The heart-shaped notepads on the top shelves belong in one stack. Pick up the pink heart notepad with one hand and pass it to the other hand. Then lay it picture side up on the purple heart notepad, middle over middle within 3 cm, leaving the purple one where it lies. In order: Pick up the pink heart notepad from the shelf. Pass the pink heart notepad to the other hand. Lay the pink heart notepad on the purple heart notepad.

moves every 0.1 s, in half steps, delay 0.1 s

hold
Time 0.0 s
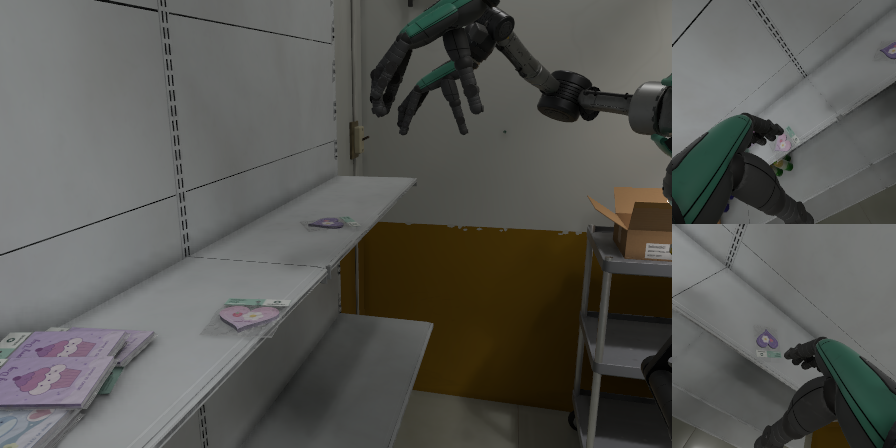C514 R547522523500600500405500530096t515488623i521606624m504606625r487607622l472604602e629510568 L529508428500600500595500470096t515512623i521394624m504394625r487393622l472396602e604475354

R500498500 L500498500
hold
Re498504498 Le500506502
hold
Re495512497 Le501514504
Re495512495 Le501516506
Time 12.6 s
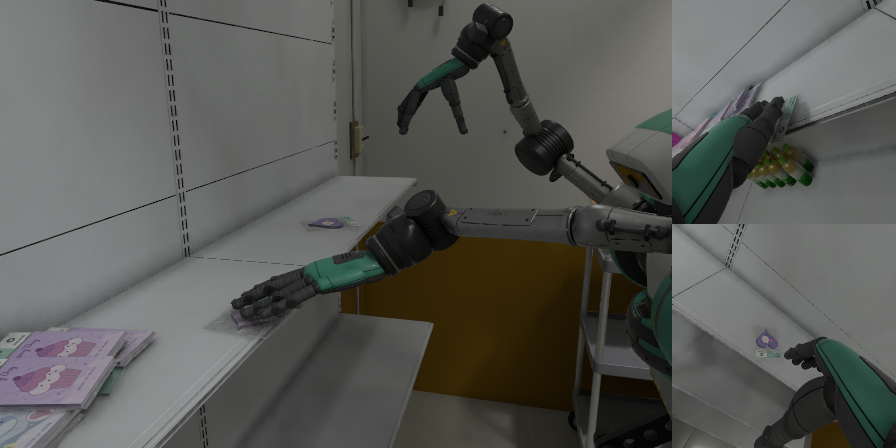C514 R547522523500600500405500530096t515488623i521606624m504606625r487607622l472604602e613537553 L490582423469595496594531512029t555396574i527357597m505346602r483359602l461379588e585534363

L499500504l499496495
hold
hold
hold
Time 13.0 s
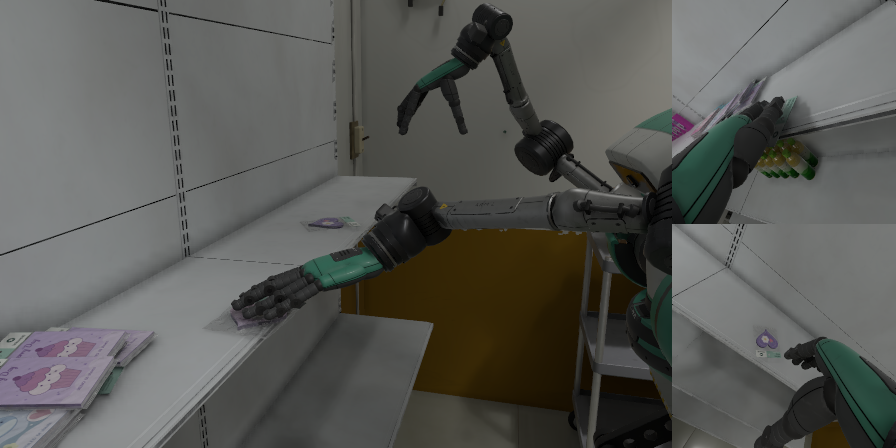C514 R547522523500600500405500530096t515488623i521606624m504606625r487607622l472604602e613537553 L489582425469595494593532520029t555396574i527357597m505346602r483359602l461380589e583532368

hold
L500502500500498500500
L498506500500498502500
L498512500
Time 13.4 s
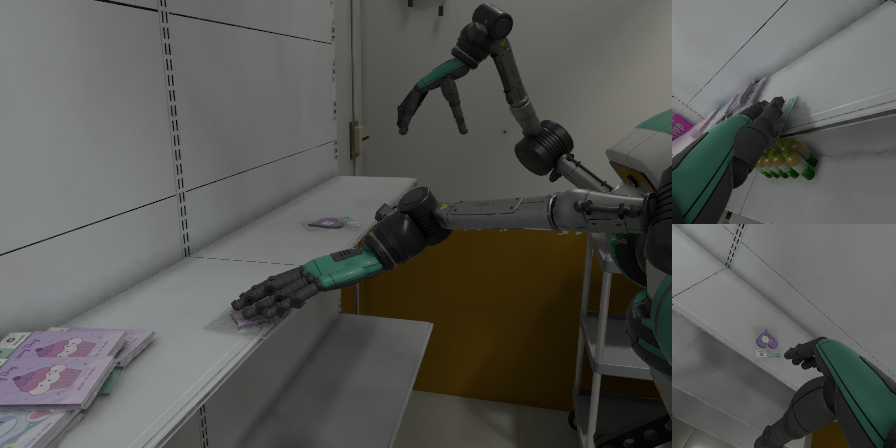C514 R547522523500600500405500530096t515488623i521606624m504606625r487607622l472604602e613537553 L489583425469595494593532520029t555396574i527357597m505346602r483359602l461379588e583532368

L500514500r499497496
L500514500498500502500r499497496
Lr499498496
hold
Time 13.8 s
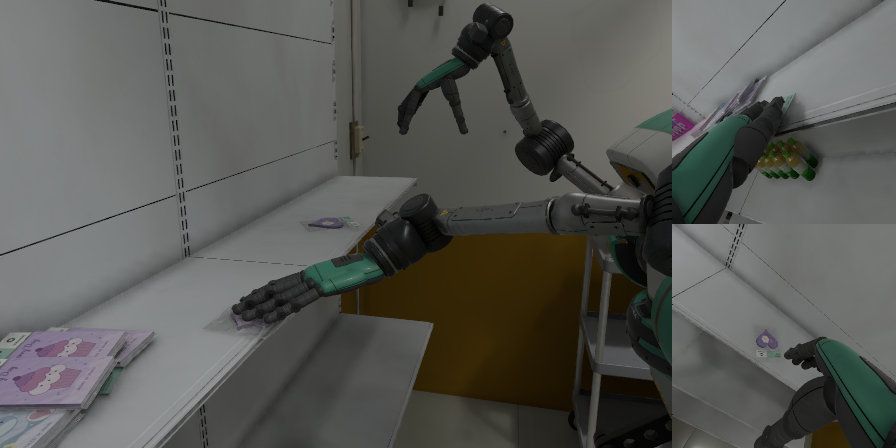C514 R547522523500600500405500530096t515488623i521606624m504606625r487607622l472604602e613537553 L489584425468594493592533520030t555396574i527357597m505346602r483356599l461379588e582532368

Lr500499497
L505504493502512498500r500499497
L510504488502528498500r500499497
L514504485502538498500m500501501r500499496
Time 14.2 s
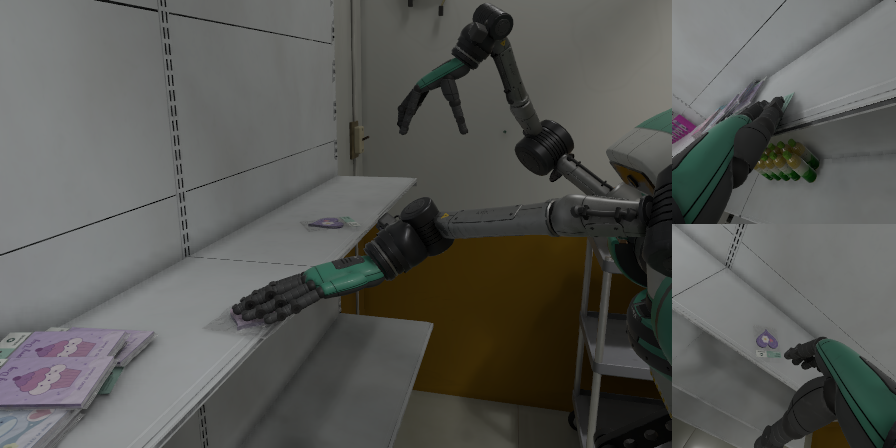C514 R547522523500600500405500530096t515488623i521606624m504606625r487607622l472604602e613537553 L489585425466594493592535518030t555396574i527356597m505346601r482355598l461379588e583533367

L513504483502540498500
L512504486500540498500r501501498
L510504486500540498500m500503503r500500499
L508504486500540498500r500501503
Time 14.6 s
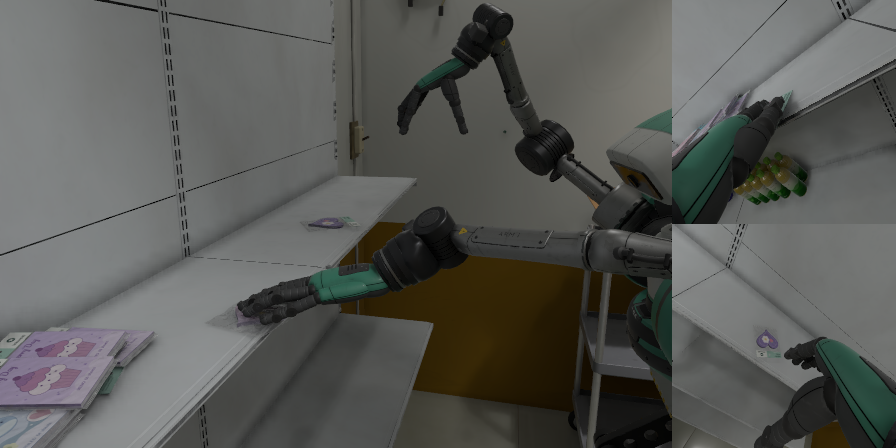C514 R547522523500600500405500530096t515488623i521606624m504606625r487607622l472604602e613537553 L491585422466594503594534493031t555396574i527356596m504345600r482355595l460379588e588541355

L505504485500540498500
L504504485500540498500i500502502m501504504r500502504
L500506486500540498500r500501502l500501500
L498506488500540498500
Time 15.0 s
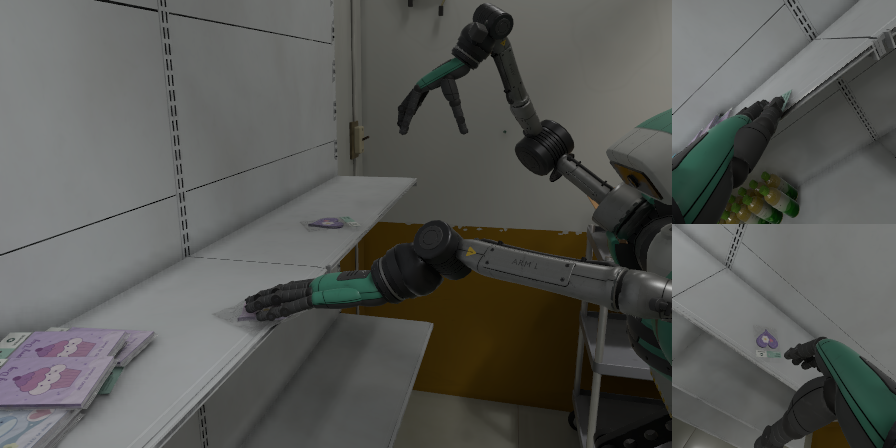C514 R548522523500600500405500530096t515488623i521606624m504606625r487607622l472604602e613537553 L493585420468594511588534467030t555396574i527356596m503345600r482355597l460379588e592551347

L496506489499540496500m502502503
L494506489499542496500i500502502l499496495
L492506489499542496500m502503504
L490506492500540498500m502504505
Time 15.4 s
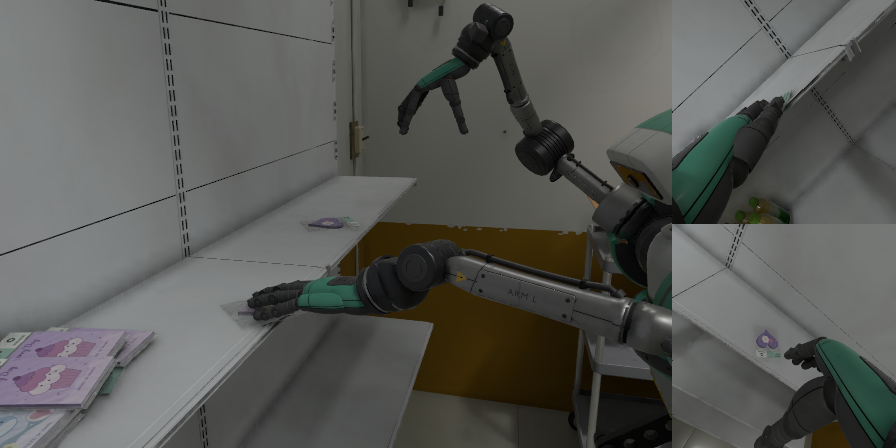C514 R548522523500600500405500530096t515488623i521606624m504606625r487607622l472604602e613537553 L492585418472594520576534444030t555396574i527356596m504345600r482354597l461381590e591557345

L489506494498540498500i500503503m502505506
L487506494497540496500i500503503
L487506496497542496500i500503504r501501501
L486508498497542496500i500503504
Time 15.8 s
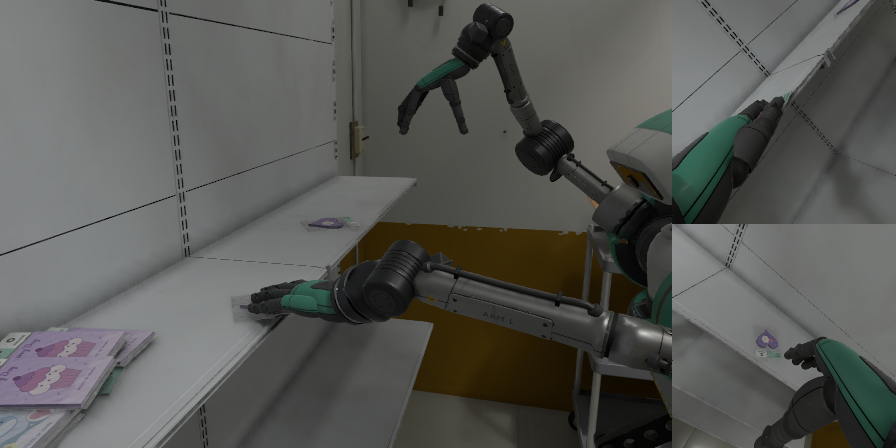C514 R548522523500600500405500530096t515488623i521606624m504606625r487607622l472604602e613537553 L490585416478594527558534426030t555396574i526357597m504346601r482355597l460379588e587558347

L484508501498540498500m502505505r501501501
L488508502498528498500i500502502
Lm502505505
L500506502495506497500i501502502r500501501
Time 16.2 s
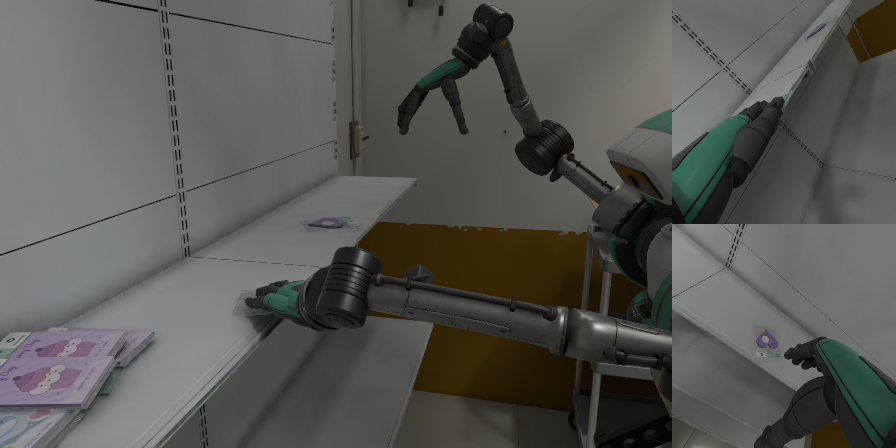C514 R547522523500600500405500530096t515488623i521606624m504606625r487607622l472604602e613537553 L488585416486594532538535414029t555396574i526357597m504347602r483355598l460379588e580557353

L500506500
hold
L500500500500500500500i500501502
L503486504498496498500r499501501
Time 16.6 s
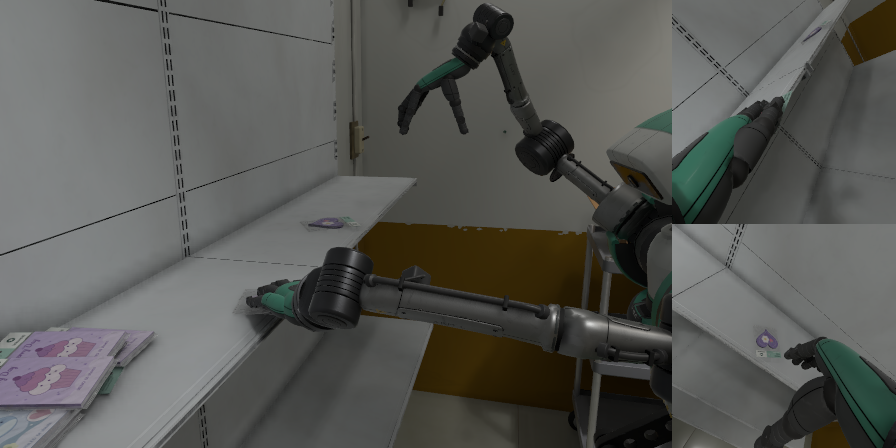C514 R548522523500600500405500530096t515488623i521606624m504606625r487607622l472604602e613537553 L488585416487594533536535414029t555396574i527357597m504347602r483355598l460379588e579557354

L507470505495490497500m502504505r499500500
L514460510493480497500i500500499m501503504
L519458515496472499500i500498498m499498498r500499499
L520460521498468500500m498496496
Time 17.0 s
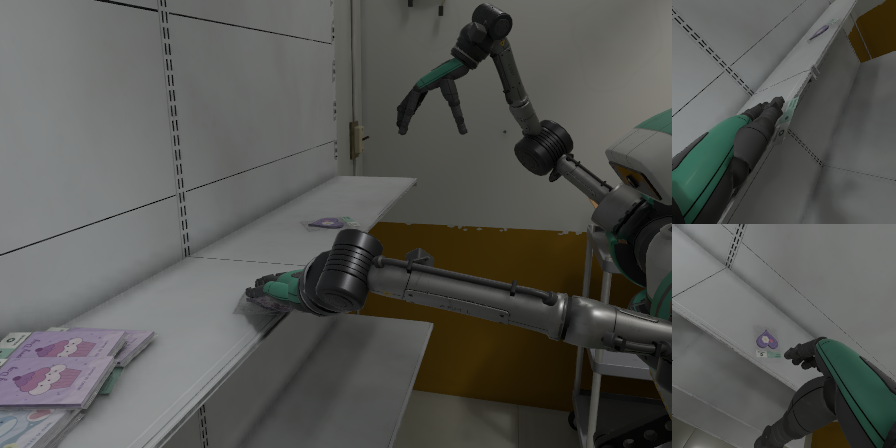C514 R547522523500600500405500530096t515488623i521606624m504606625r487607622l472604602e613537553 L488582417486594531541534415027t555396574i527358599m506351606r482356598l460379588e581555353

L518464521500468500500i500499499m498496495
L516466524500468500500
L517464526500468500500
L515464528500468500500i499500500
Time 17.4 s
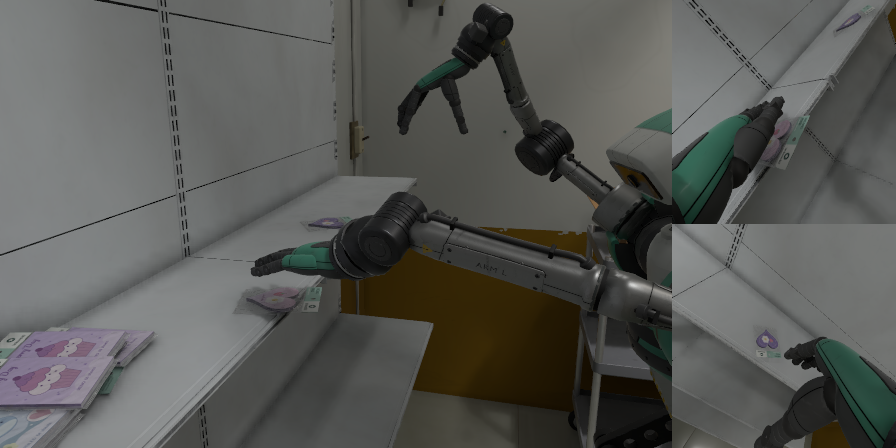C514 R547522523500600500405500530096t515488623i521606624m504606625r487607622l472604602e613537553 L492573421479595525561532428029t555396574i527357598m504347602r482355598l460379588e587551350

L513464528500468500500i499500500
L508476521500478500500
L504490510500490500500i500500499
Li501500499l500501500
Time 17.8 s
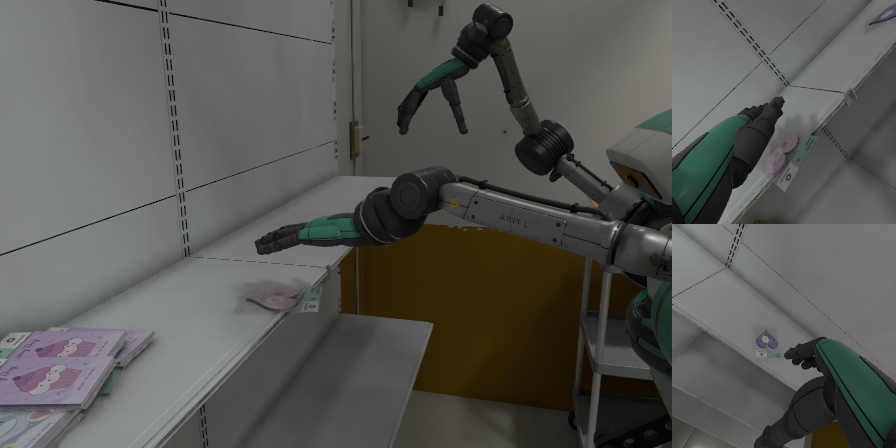C514 R547522523500600500405500530096t515488623i521606624m504606625r487607622l472604602e613537553 L494567426474595520574533441028t555396574i526359600m504347602r482355598l460379588e590544352

L500500498i501500500
Li501496495
Ll499496495
hold
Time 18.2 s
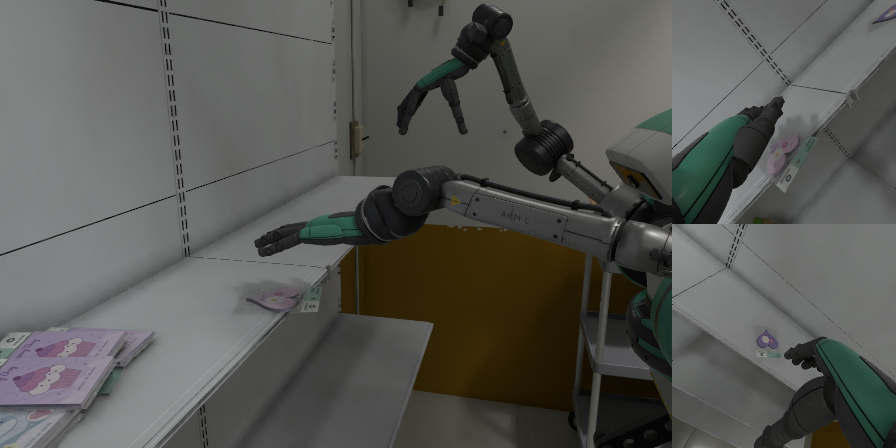C514 R547522523500600500405500530096t515488623i521606624m504606625r487607622l472604602e613537553 L494567426474595520575533442028t555396574i527360602m504347602r482355598l461382591e591543352

L502498502
Li500501500
Li500497496
hold
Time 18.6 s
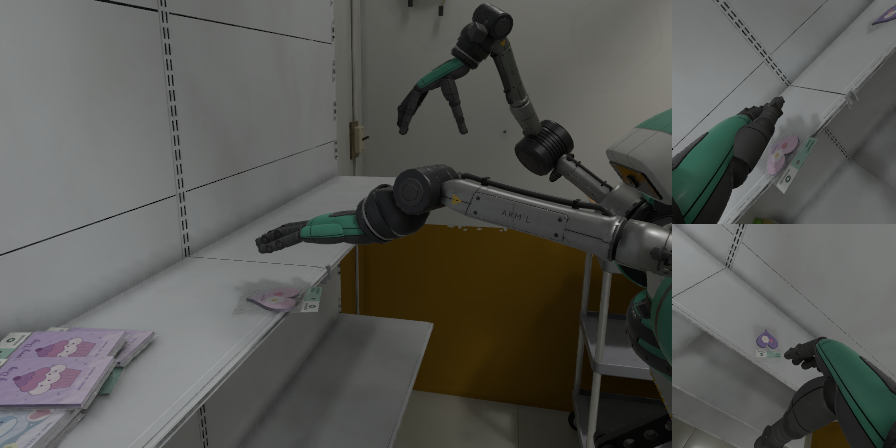C514 R547522523500600500405500530096t515488623i521606624m504606625r487607622l472604602e613537553 L495566426474595520575533442028t555396574i527360601m504347602r482355598l460380588e591543352

hold
Lt502501501i500498497
Lt516514508i500504504m501504505r500505505l500501500
Lt523541526i499517514m501518514r502537522l501513509
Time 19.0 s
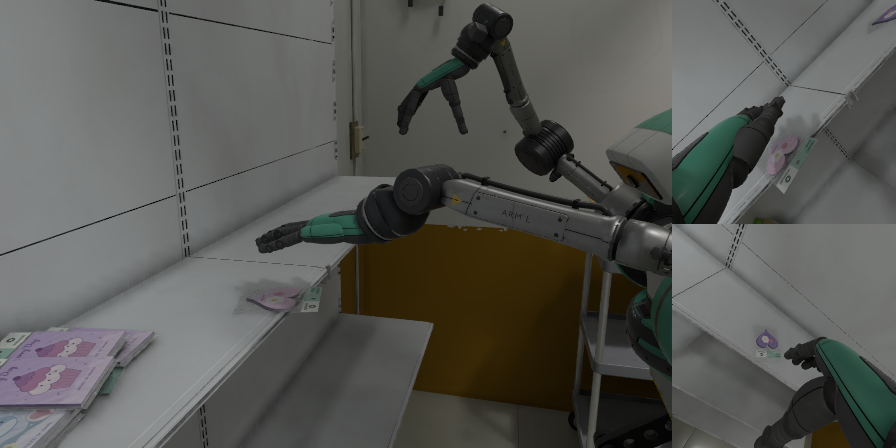C514 R547522523500600500405500530096t515488623i521606624m504606625r487607622l472604602e613537553 L495566426474595520575533442028t557397575i526360601m504347602r482355598l460379588e591543352

Lt507570541i498523517m502529519r505585511l509552514
Lt467589543i498522514m502537517r507595470l516576487
Lt445577526i499517508m501527510r506564448l515563461
Lt454548508m500518504r503520457l514528461
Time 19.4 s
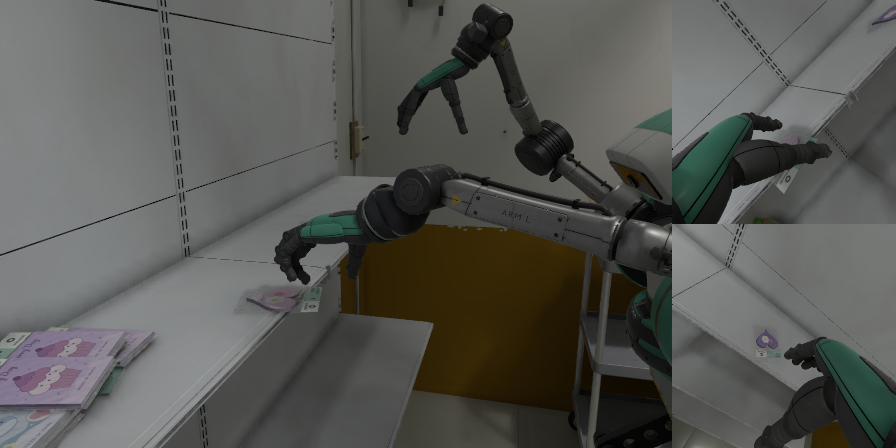C514 R547522523500600500405500530096t515488623i521606624m504606625r487607622l472604602e613537553 L495566426474595520575533442066t568462616i524385620m506376621r487440609l465434602e591543352

Lt473524498l506503481
Ll501500493
L500500498503500504500t493496500i500502500m500505500
L500506498513500514500t496488501i500507500m500510500
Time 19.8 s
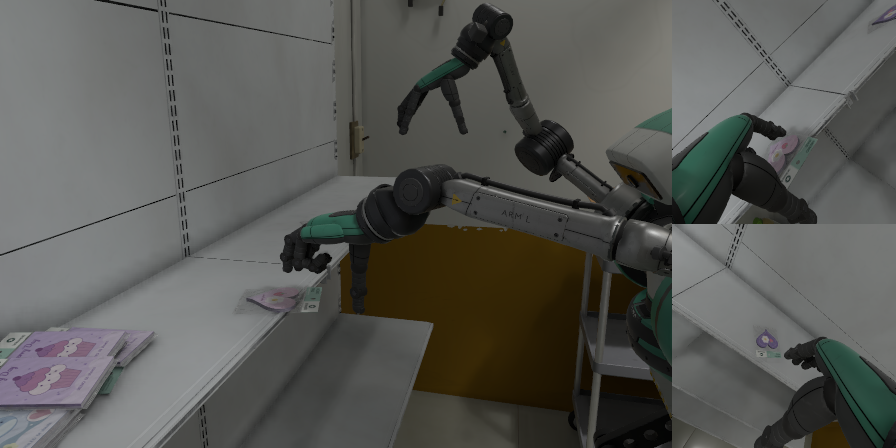C514 R547522523500600500405500530096t515488623i521606624m504606625r487607622l472604602e613537553 L494566426474594520575533442096t518511624i524399626m506394625r490460566l479461561e591543352

L502510498521500525500t497487500i500508499m500512500l500500499
L504512497524500530500t499489500m500512500
L502512498524500532500t500490500i500507499m500512500
L502514500524500530500t500487500i500511500m500512500
